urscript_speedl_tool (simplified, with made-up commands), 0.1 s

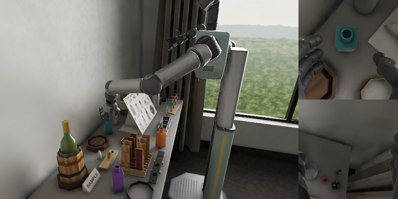R 184 160 1807, -82 50 30, 8 -41 91, 126, tips 0 -75 145, 23 74 147, 0 74 147, -23 74 147. L -257 577 1193, -19 82 54, 94 0 34, 76, tips 0 47 145, 23 -46 147, 0 -46 147, -23 -46 147. Base. Camera 1533, 1 36 93, 100 -3 0

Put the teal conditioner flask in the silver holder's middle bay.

right: speedl(in_tool([0.000, 0.000, 0.000, 0.00, 0.00, 0.00]), a=5)
right: rq_move(0)
right: set_thumb([0.000, 0.000, 0.000])
right: set_index([0.000, 0.000, 0.000])
right: set_middle([0.000, 0.000, 0.000])
right: set_ring([0.000, 0.000, 0.000])
left: speedl(in_tool([-0.007, 0.004, 0.057, 0.00, 0.00, 0.00]), a=5)
left: rq_move(111)
left: set_thumb([0.000, 0.000, 0.000])
left: set_index([0.000, -0.020, 0.000])
left: set_middle([0.000, -0.020, 0.000])
left: set_ring([0.000, -0.020, 0.000])
set_base([0.000, 0.000, 0.00])
